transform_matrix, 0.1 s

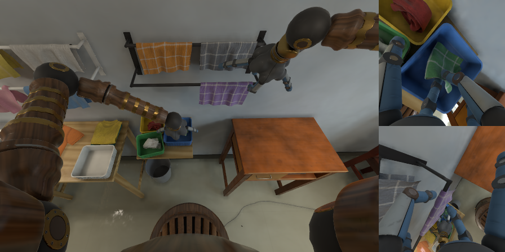R 631 -271 465, 50 1 -86, -82 33 -47, 44, tips 0 -31 179, 146 0 157, 0 32 179, -146 0 158. L 627 73 70, 40 1 -92, 92 2 40, 0, tips 0 10 182, 122 0 175, 0 -10 184, -120 0 176. Base. Head 0 54. Camera 110 -2 860, 58 0 -82, 0 -100 0
right matrix: -0.279 -0.818 0.503 0.631 -0.944 0.329 0.011 -0.271 -0.174 -0.472 -0.864 0.465; gripper: 0.044; thumb: 0.000 -0.031 0.179; index: 0.146 0.000 0.157; middle: 0.000 0.032 0.179; ring: -0.146 0.000 0.158
left matrix: -0.019 0.916 0.401 0.627 1.000 0.016 0.010 0.073 0.003 0.402 -0.916 0.070; gripper: 0.000; thumb: 0.000 0.010 0.182; index: 0.122 0.000 0.175; middle: 0.000 -0.010 0.184; ring: -0.120 0.000 0.176
base: 0.000 0.000 0.000
head: -0.002 0.951

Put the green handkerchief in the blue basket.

right index: 0.147 0.000 0.157; ring: -0.146 0.000 0.157
left matrix: -0.019 0.916 0.401 0.626 1.000 0.016 0.010 0.073 0.003 0.401 -0.916 0.070; thumb: 0.000 -0.007 0.172; index: 0.121 0.000 0.175; middle: 0.000 0.015 0.171; ring: -0.119 0.000 0.176
